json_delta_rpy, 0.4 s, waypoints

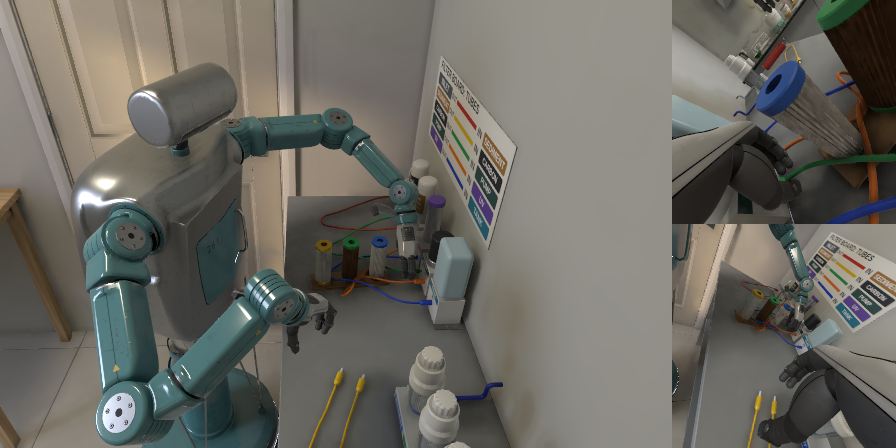R 421 -192 185, 0 -1 -100, 42 91 -1, 58, tips 15 10 124, 21 83 125, 4 83 125. L 569 236 42, 12 4 -99, -33 94 0, 18, tips 16 -30 123, 20 -63 125, 5 -63 125. Base. Camera 625 -810 928, -20 79 -58, 96 27 3

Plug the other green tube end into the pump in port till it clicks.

{"right": {"position": {"x": 0.1, "y": 0.0, "z": 0.1}, "thumb": {"thumb_x": 0.2, "thumb_y": 0.0, "thumb_z": 0.0}, "index": {"index_x": 0.1, "index_y": 0.5, "index_z": -0.1}, "middle": {"middle_x": 0.0, "middle_y": -0.1, "middle_z": 0.0}}, "left": {"position": {"x": -0.7, "y": -0.7, "z": 0.0}, "rotation": {"roll": 0.0, "pitch": 0.1, "yaw": 0.0}, "grip": 0.14, "thumb": {"thumb_x": -1.2, "thumb_y": -1.5, "thumb_z": 0.7}, "index": {"index_x": 1.1, "index_y": 3.2, "index_z": 0.7}, "middle": {"middle_x": -1.1, "middle_y": 3.0, "middle_z": 0.6}}, "base": {"forward": 0.1, "left": 0.0, "turn_left": 0.0}}
